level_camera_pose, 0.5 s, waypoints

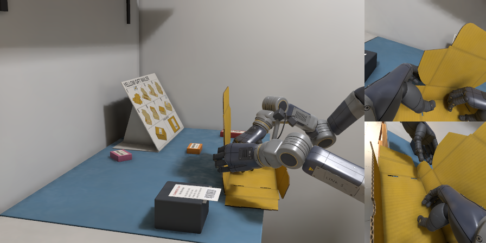R 218 412 1213, -11 99 -8, -79 -13 -59, 30, tips 15 24 124, 21 69 126, 4 70 125, -13 70 122, -27 72 109. L 156 339 1079, -1 50 87, 100 8 -3, 60, tips 15 -9 124, 21 -84 125, 4 -85 125, -12 -85 122, -27 -87 109. Base. Camera 1253, 0 21 98, 100 -1 0
R554603553489599492421487441030t500500500i500500500m500500500r500500500l500500500 L539585520499550587600508497060t500500500i500500500m500500500r500500500l500500500 B500500500

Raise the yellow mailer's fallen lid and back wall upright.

R554606553489599492421486441037t497493502 L539596525489552585592537490060i500501500
